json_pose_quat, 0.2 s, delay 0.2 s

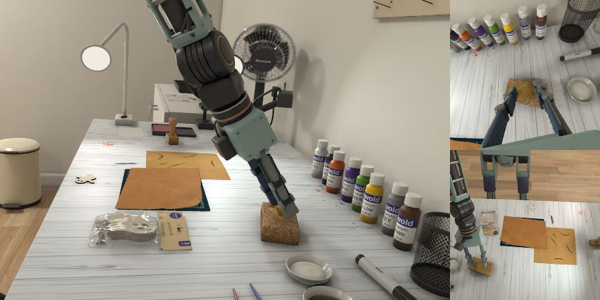R 699 -59 60, 56 9 -83, 15 -99 0, 42. Camera 442 -683 322, 22 94 -26, 97 -20 10
{"arm": {"position": [0.699, -0.059, 0.060], "rotation": [0.022, -0.953, -0.073, -0.295], "gripper": 0.042}}

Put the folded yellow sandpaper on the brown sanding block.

{"arm": {"position": [0.699, -0.058, 0.052], "gripper": 0.041}}
